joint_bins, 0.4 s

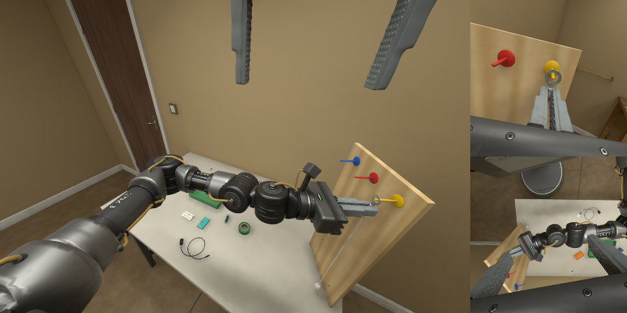R joints 161 0 -124 72 67 107 -60, 316 8 1541, 0 0 -100, 0 100 0, 110. L joints 80 14 -88 118 0 -24 -99, 438 -188 1274, 19 -98 0, -98 -19 0, 5. Torso joints 834. Base. Head 16 32. Camera 136 25 1552, 81 24 -53, 28 -96 0

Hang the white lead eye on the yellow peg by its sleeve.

128 128 128 128 128 128 128 255 128 119 129 118 127 129 128 0 128 128 128 128 128 128
